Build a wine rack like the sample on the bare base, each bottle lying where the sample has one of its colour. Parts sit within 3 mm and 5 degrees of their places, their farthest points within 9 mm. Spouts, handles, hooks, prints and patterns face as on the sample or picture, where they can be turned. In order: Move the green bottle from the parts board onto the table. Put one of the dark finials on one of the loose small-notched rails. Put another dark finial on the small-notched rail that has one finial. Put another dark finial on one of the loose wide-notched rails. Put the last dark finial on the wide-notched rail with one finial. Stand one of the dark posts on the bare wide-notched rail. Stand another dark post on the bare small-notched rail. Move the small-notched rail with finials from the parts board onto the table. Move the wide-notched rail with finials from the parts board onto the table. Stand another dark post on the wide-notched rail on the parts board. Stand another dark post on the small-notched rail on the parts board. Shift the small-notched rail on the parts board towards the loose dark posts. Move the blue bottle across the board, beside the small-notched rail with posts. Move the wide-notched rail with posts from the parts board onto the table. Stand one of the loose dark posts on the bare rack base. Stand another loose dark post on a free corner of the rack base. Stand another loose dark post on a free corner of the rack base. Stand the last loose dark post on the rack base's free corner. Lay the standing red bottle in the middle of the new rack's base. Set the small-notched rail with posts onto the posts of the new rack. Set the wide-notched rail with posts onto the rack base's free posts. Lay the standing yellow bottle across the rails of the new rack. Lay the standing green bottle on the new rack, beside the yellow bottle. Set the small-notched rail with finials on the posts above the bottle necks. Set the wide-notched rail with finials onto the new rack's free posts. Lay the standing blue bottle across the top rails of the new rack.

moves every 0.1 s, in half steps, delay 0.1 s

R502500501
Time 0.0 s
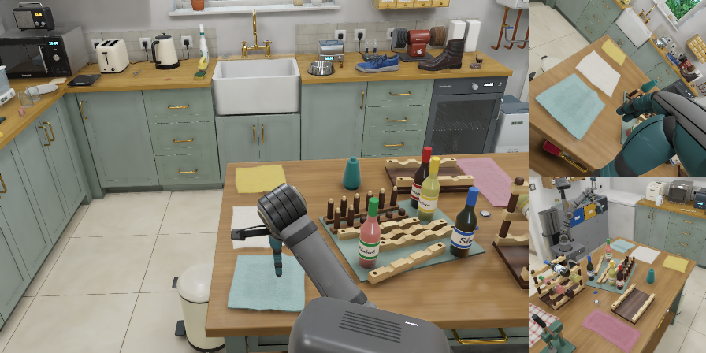C531 R507646416500600500508500600081t513490603i520589604m505590605e548655351

hold
Ri501500500
Rm501500500
Ri502500500m502500500
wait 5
R504494501e500496500
R504484501e500486500
R502470501e500472500
R502456501e499458502
R502444501e490456510
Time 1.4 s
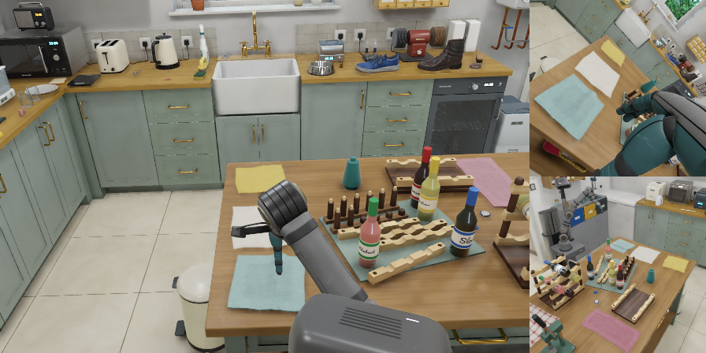C531 R507644416500600500508500600081t513490603i520589604m505590605e547653351

R503438502e485458517
R503438502e484460518
R503442502e490456510
R503446500e496452505
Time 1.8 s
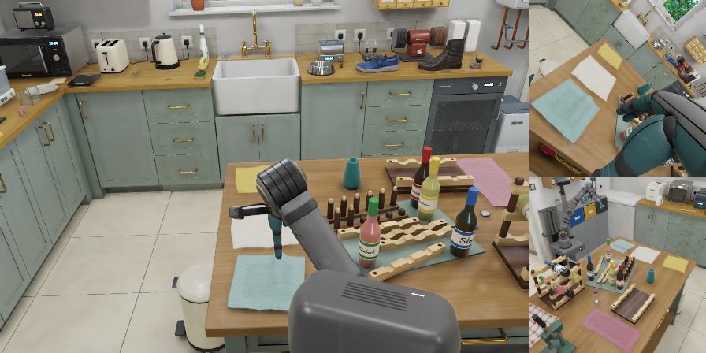C531 R507633416500600500508500600081t513490603i520589604m505590605e545644353

R502450501e502448497
R502448501e500450500
R502448501e501448498
R502448501e499448502
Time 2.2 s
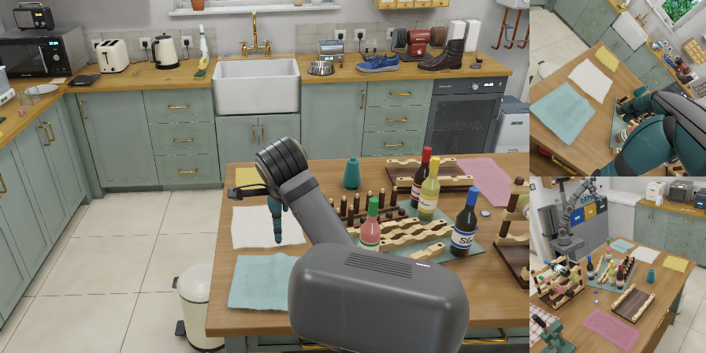C531 R507625416500600500508500600081t513490603i520589604m505590605e545637353

R503448502e501448498
R503448502e504446495
R502450501e506442492
R503456500e515438483
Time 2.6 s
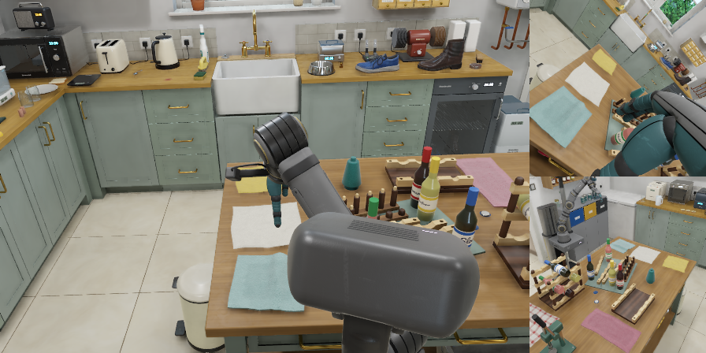C531 R507614416500600500508500600081t513490603i520589604m505590605e545625353

R503466500e519444481
Re515464486
hold
R503498502
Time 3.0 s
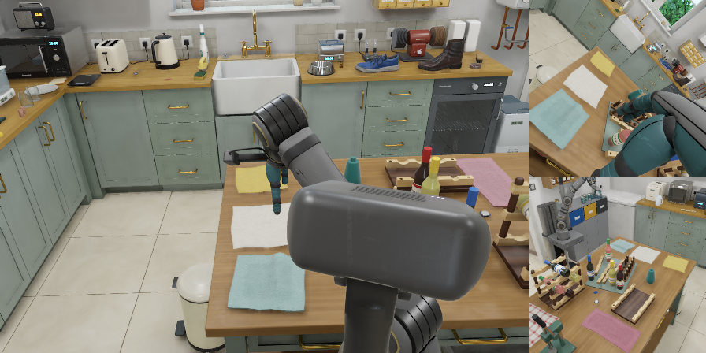C531 R507609415500600500508500600081t513490603i520589604m505590605e548618350

hold
hold
hold
B503500501
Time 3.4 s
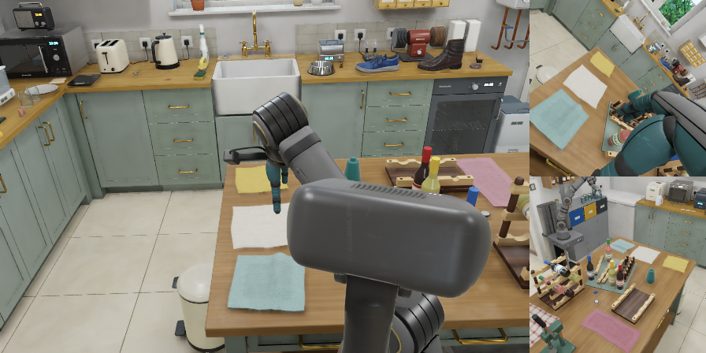C531 R507609416500600500508500600081t513490603i520589604m505590605e548618351

B512501502
B524502505
B537503508
B547503510
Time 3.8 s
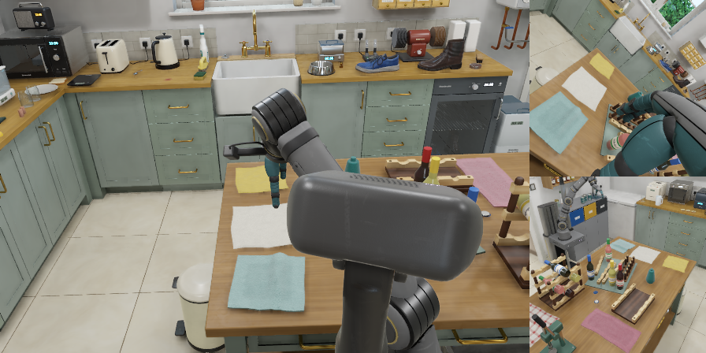C531 R506609422500600500507500600081t513490603i520589604m505590605e547618356

B555504512
B560504513
B563505513
B563505513
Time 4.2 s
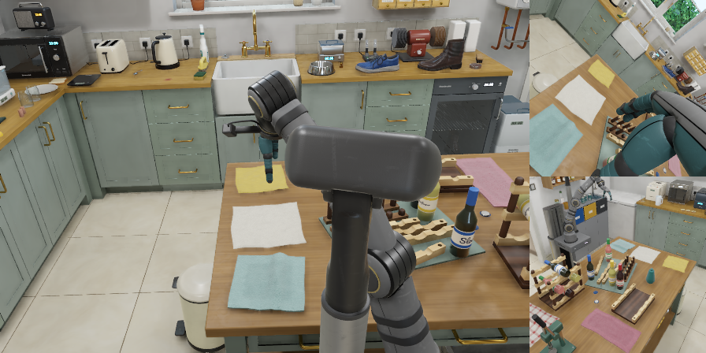C531 R503609444500600500504500600081t513490603i520589604m505590605e546618378

B561504513
B555504512
B547503510
B537503508
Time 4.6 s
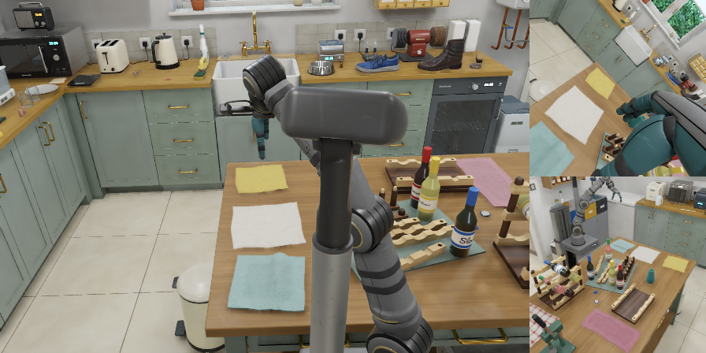C531 R498609468500600500500500600081t513490603i520589604m505590605e544618404

B525502506
B512501503
hold
hold
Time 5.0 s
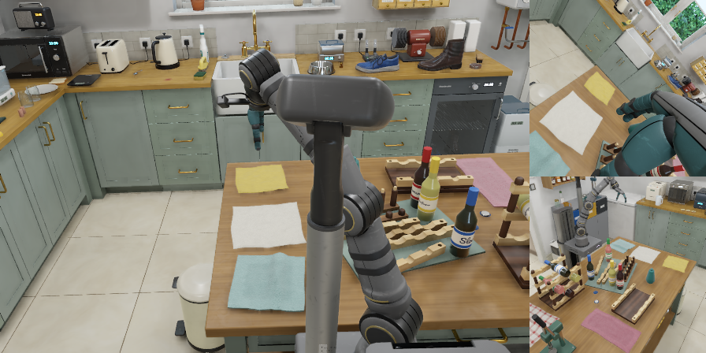C531 R496609476500600500498500600081t513490603i520589604m505590605e542618415

hold
hold
R520516507502496491500
R537534510503494482500
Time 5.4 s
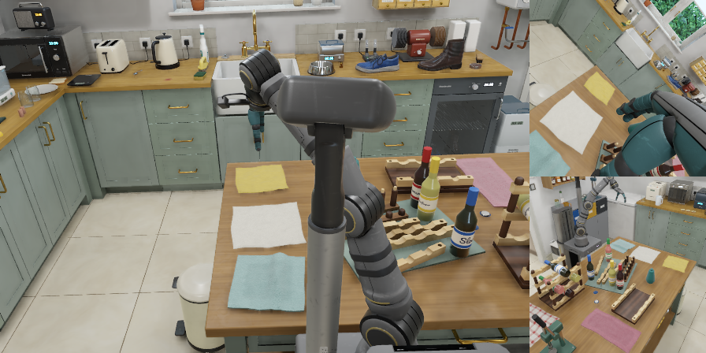C531 R496609475500600500498500600081t513490603i520589604m505590605e543618415

R556552511506490475500
R567562514508488469500
R571568515508486466500
R573570516507486463500
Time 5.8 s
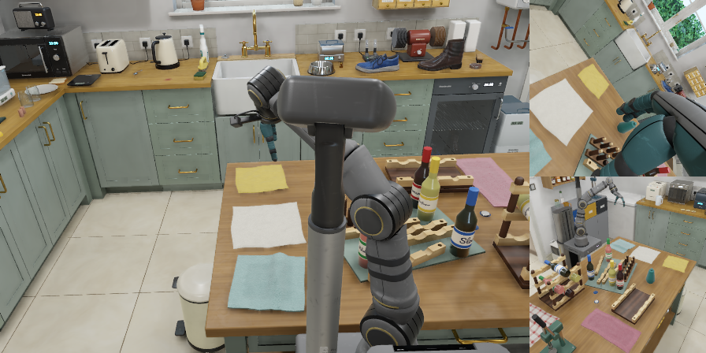C531 R507620478519598505491496600081t513490603i520589604m505590605e556614406

R574572517507486463500
R576574518508486462500t500502501i500495501m500497500
R577576517508486462500t500508501i500489501m500492500
R579578518507486460500t500512501i500486501m500488500
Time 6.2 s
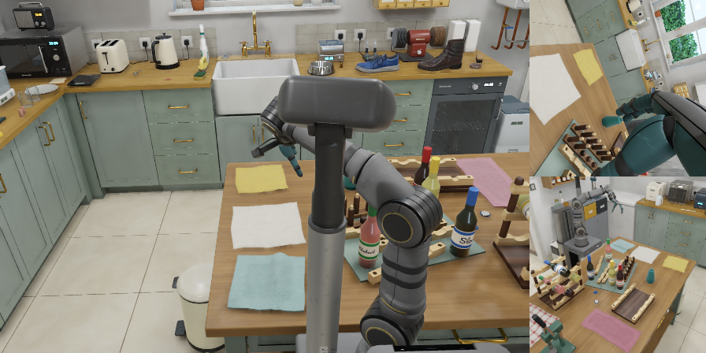C531 R521633481540591513481494598080t513492604i520583605m505586605e565613399

R580580516507486460500t500511501i500489500m500488500
R581582518507486460500t500509500i500489500m500488500
R581582518510484460500t500505499i500496500m500489500
R583582519510484460500t500503498i500496500m500495500
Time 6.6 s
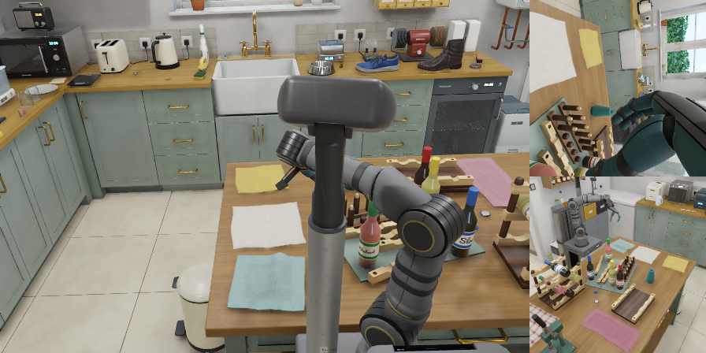C531 R536646485559578522471495596053t513505605i520569606m505571605e572614394

R581582518508484459500t500507499i500497500m500496500
R581582518507486460500t500508500i500494499m500495499
R581582518507486460500t500501500i500498500m500498500e515504486
R580578519507486463500t500502500i500499500m500499500
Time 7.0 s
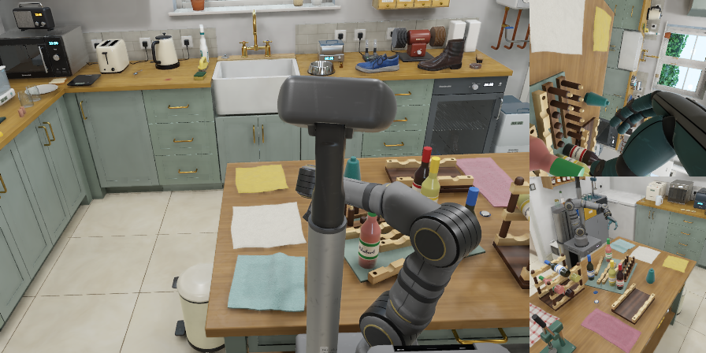C531 R548658488572562531463497593042t513511604i520565605m505566605e575615390

R573566519505490474500i500502500m500501500
R560548519i500501500
R538528513501498496500
R518512509
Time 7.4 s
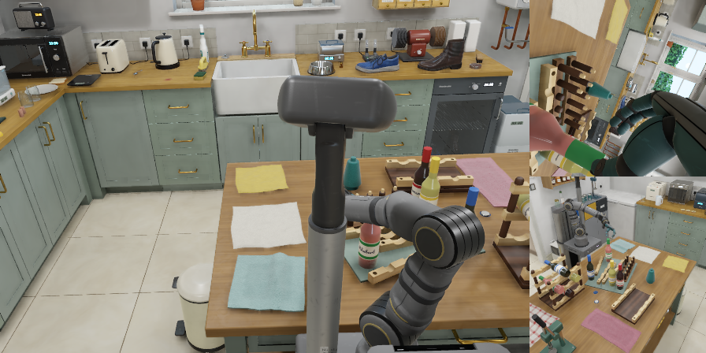C531 R561669492578550537457500591042t513512604i520567605m505567605e575615389

hold
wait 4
R502498504
hold
hold
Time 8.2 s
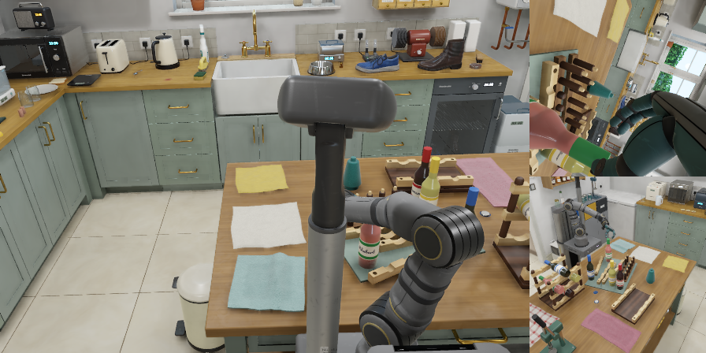C531 R562670492578550537457500590042t513512604i520567605m505567605e575615389

hold
R515510506
R529518511
R541526515
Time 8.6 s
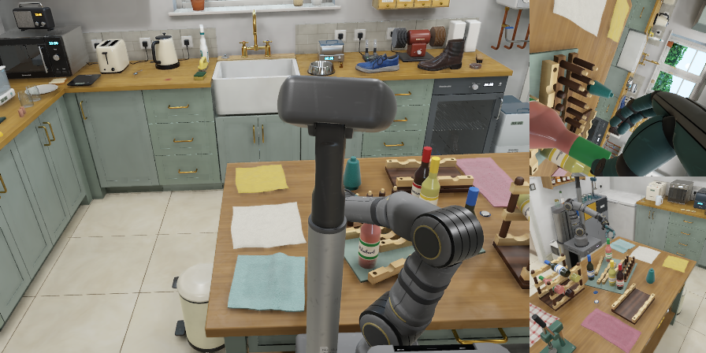C531 R563670493578550537457500590042t513512604i520567605m505567605e575615389

R541526518
R541526518
R537522517
R526516512
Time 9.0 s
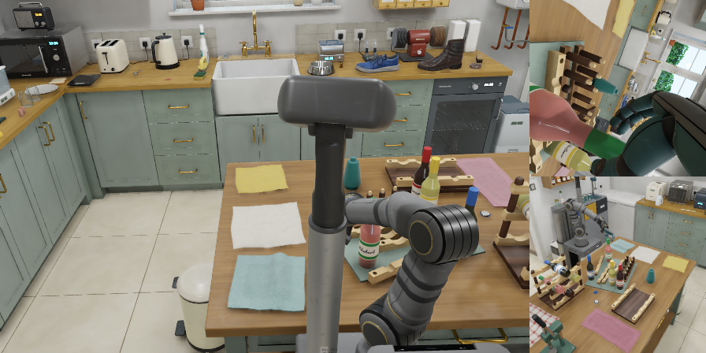C531 R570675496578550537457500591042t513512604i520567605m505567605e574615390

hold
hold
Rt500503500i500497500m500498500
Rt500508500i500492500m500492500
Rt500512500i500488500m500489500
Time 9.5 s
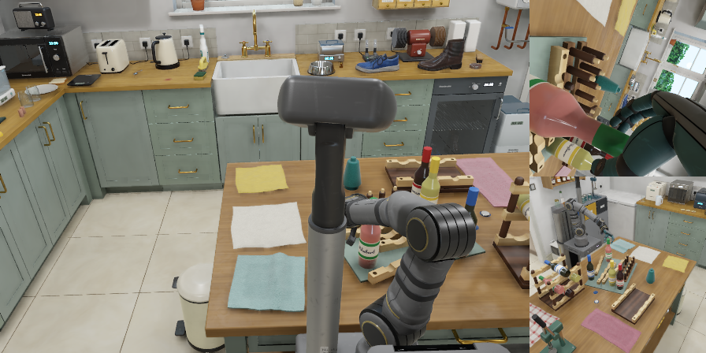C531 R572676497578550537457500590039t513513604i520565605m505565605e573614391

Rt500511500i500488500m500488500
Rt500506500i500494500m500495500
Rt500498500i500500499m500495500
Rt501508498i499495498m500498499
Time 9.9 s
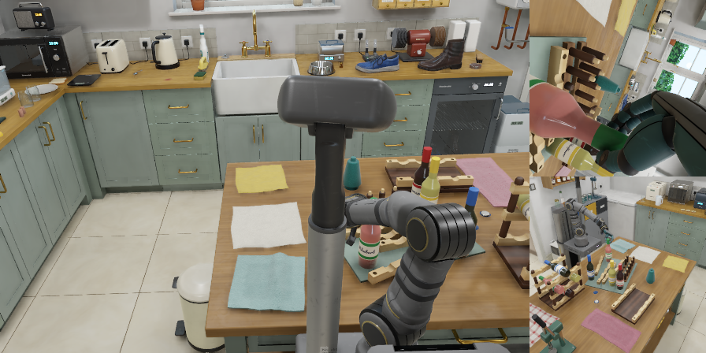C531 R572676497578550537457500590022t513521605i520556606m505555605e573614391

Rt501516495i499490497m500495497
R500496503t502523492i498488497m500493496
R496476512t502521493m500492497
R493452527501498498500i498487496
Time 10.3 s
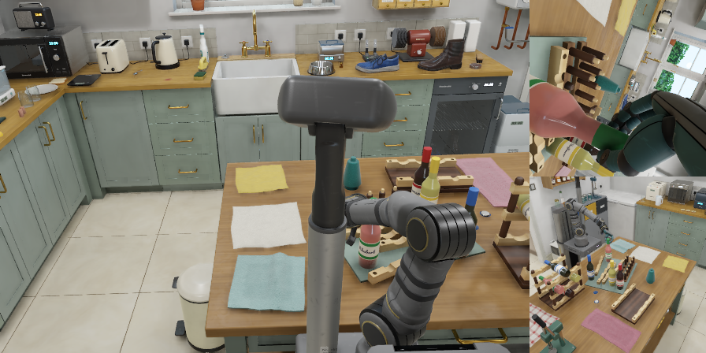C531 R572676497578550537457500590019t513523604i520556605m505554604e573614391

R485428551
R480416572500496500500
R473410587500496500500
R473410591500494500500
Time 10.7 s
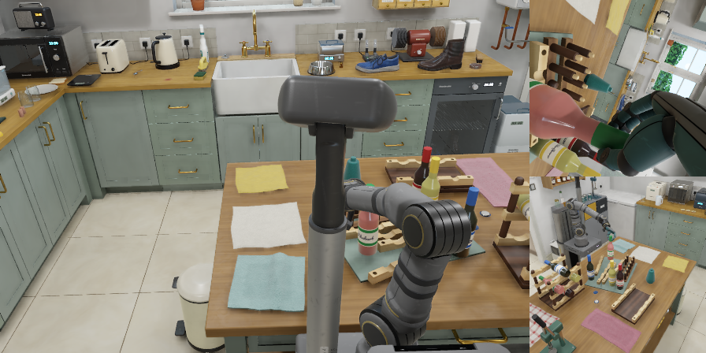C531 R569665506578550538456500590018t514524604i520556605m506553605e569613396

R471412593
R473414594503494500500
R471422600503494500500
R469432606503494500500
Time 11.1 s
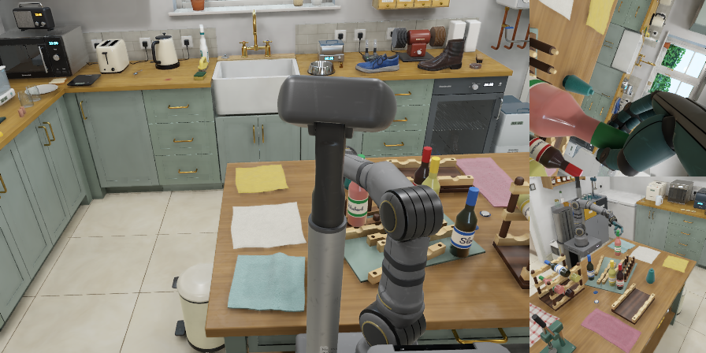C531 R564650522577550540454501589018t514524604i520556605m506553605e561613408

R467448612501494498500
R465466618501492498500
R464486620503492500500
R466504621502492501500
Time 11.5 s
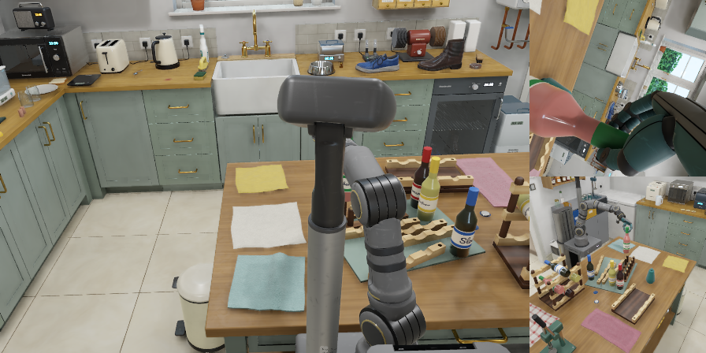C531 R559642539576550542451501587018t514524604i520556605m506553605e553617421

R469524614502494501500
R473538604502494501500
R478552588503494500500
R482560571
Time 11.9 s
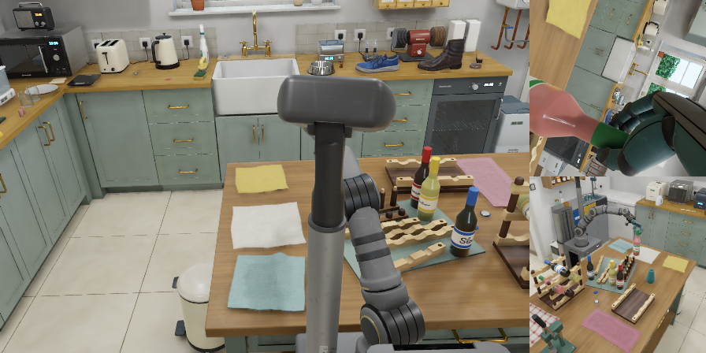C531 R551647562574550545448501585018t514524604i520556605m506553605e547634445

R488566553503496500500t499520493
R493568537500496500500
R496566522
R498564513
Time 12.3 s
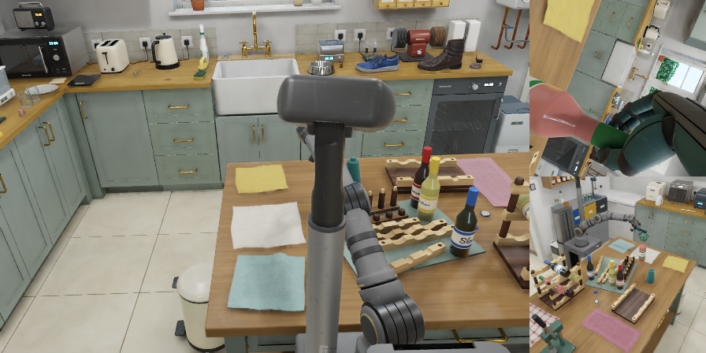C531 R549659571573550547446501584018t513524604i520556605m506553605e546643452

R498560506
R500556500
R501552498502498501500
R502548497
